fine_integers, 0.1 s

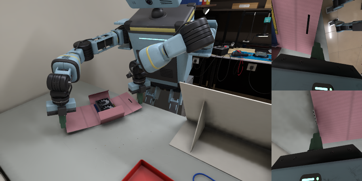R 679 -193 35, 14 -9 -99, -84 51 -16, 0. L 335 15 28, -2 1 -100, -84 53 2, 0. Base. Camera 974 384 497, -75 -46 -48, -51 86 -4
67915,-19325,3497,-14933,26633,-2215,0,33546,1478,2786,15100,-27436,-275,0,0,0,0

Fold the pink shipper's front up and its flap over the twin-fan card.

68364,-19618,2144,-14929,26643,-2206,0,33028,1788,1737,15163,-27518,-54,29,2,6,1
